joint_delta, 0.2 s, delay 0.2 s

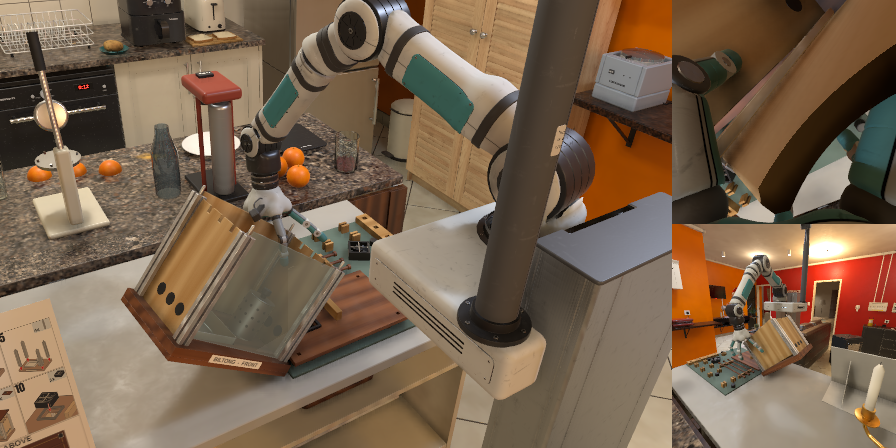R joints -14 61 81 6 50 15, 596 159 150, -22 3 -98, 97 -8 -22, 126, tips 0 -71 147, 113 -37 129, 42 57 147, -42 57 147, -113 -37 129. Torso joints 985. Base. Camera -428 679 935, 70 -47 -53, -54 -84 5

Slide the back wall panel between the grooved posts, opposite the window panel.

R485486518470480531485t500506501i500500500m500500500r500500500l499500499 B500500500
